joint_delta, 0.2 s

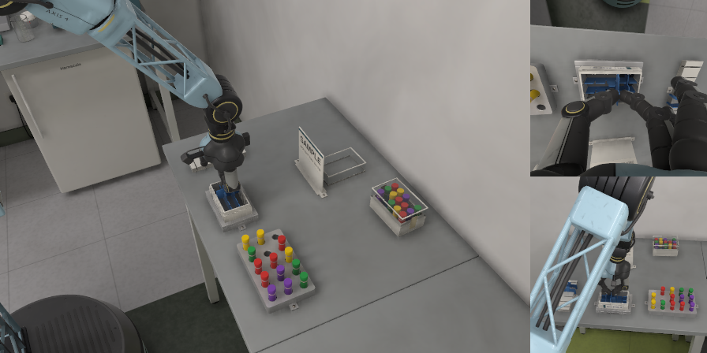R joints 41 43 26 107 -17 36 -90, 660 -192 87, 2 14 -99, 12 98 14, 0, tips 0 -11 175, 30 95 176, 0 9 177, -30 94 176. Torso joints 582. Base. Camera 349 -1009 910, 34 65 -68, 86 -50 -5

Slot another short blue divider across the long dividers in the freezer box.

R496505496503494488500500t500508496i500500499m500486494r500500500
